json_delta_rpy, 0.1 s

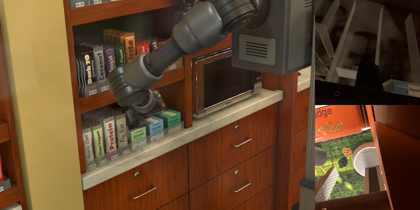R 503 -62 1198, 0 0 -100, 0 -100 0, 110. L 666 144 907, 81 0 -58, 0 -100 -1, 0. Camera -757 1317 1627, 68 -65 -33, -70 -71 -4

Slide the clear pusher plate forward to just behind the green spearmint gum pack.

{"left": {"position": {"x": -2.3, "y": -0.1, "z": 0.2}, "rotation": {"roll": 0.1, "pitch": 0.5, "yaw": 0.0}}}
